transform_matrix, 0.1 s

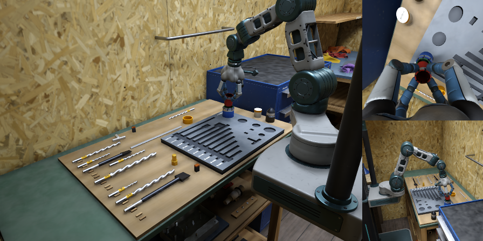R 545 -225 139, 18 -10 -98, 27 96 -5, 32, tips 0 -25 156, 26 0 157, 0 26 157, -25 0 156. Base. Camera -178 757 567, 67 -62 -42, -69 -73 -3
matrix: -0.946 0.268 0.179 0.545 0.253 0.962 -0.102 -0.225 -0.200 -0.051 -0.978 0.139; gripper: 0.032; thumb: 0.000 -0.025 0.156; index: 0.026 0.000 0.157; middle: 0.000 0.026 0.157; ring: -0.025 0.000 0.156
base: 0.000 0.000 0.000

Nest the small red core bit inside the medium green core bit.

matrix: -0.946 0.268 0.180 0.545 0.253 0.962 -0.103 -0.225 -0.201 -0.052 -0.978 0.131; gripper: 0.018; thumb: 0.000 -0.008 0.148; index: -0.003 0.000 0.141; middle: 0.000 -0.002 0.141; ring: 0.001 0.000 0.142
